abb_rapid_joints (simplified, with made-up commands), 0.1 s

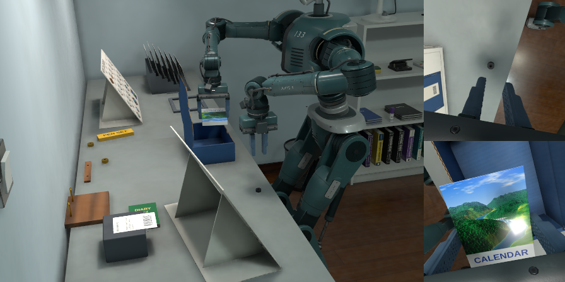R joints 93 24 -103 102 90 -77 -3, 421 -50 130, 0 2 -100, 99 -15 0, 94. L joints 109 77 -120 122 88 -79 -45, 355 336 140, -1 0 -100, -100 -1 1, 26. Torso joints 417. Base. Camera 750 1673 786, -17 -90 -40, -98 20 -4
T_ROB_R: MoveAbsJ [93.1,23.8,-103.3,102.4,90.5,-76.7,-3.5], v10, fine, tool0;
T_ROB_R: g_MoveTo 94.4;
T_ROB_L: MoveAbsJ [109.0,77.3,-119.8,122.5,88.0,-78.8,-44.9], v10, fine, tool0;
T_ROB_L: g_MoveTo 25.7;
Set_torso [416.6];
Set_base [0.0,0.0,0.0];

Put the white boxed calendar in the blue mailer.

T_ROB_R: MoveAbsJ [90.9,17.2,-102.8,95.5,89.7,-76.1,-10.4], v300, fine, tool0;
T_ROB_R: g_MoveTo 84.5;
T_ROB_L: MoveAbsJ [109.0,77.3,-119.8,122.5,88.0,-78.7,-44.9], v10, fine, tool0;
